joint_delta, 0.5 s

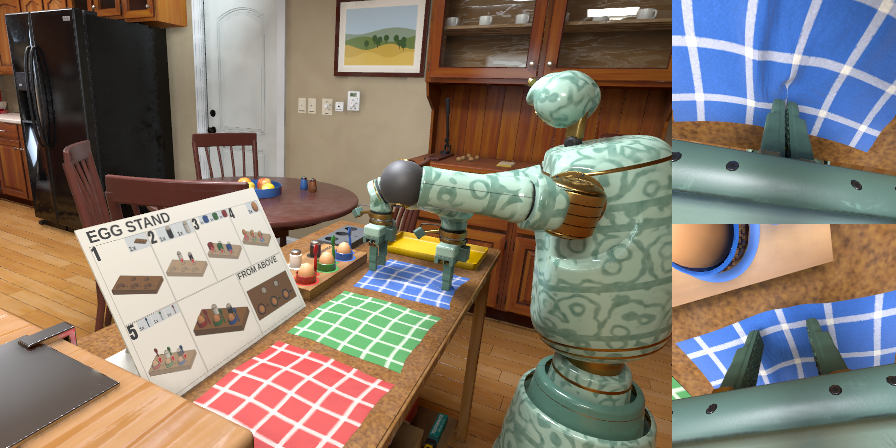R joints 91 -9 -76 58 108 -117 105, 562 81 806, 0 0 -100, -3 -100 0, 46. L joints 113 26 -112 132 107 -85 129, 361 88 793, 0 1 -100, -3 -100 -1, 2. Torso joints 193. Base. Camera 111 1163 1252, 46 -84 -28, -87 -49 4

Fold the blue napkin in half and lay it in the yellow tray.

R484502494505482515495500 L498500499499499500500498
